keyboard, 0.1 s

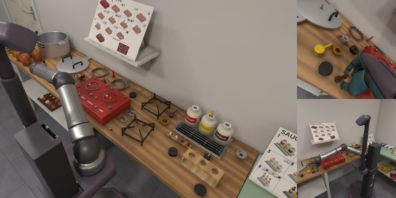R -573 890 1135, 1 100 0, 65 0 76, 9, tips 15 29 124, 15 64 126, 6 44 74, -10 40 66, -21 39 60. Base. Camera 942, 3 65 76, 100 -5 0

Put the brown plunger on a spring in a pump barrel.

> x5 thumb 0 2 0 index 0 -4 0
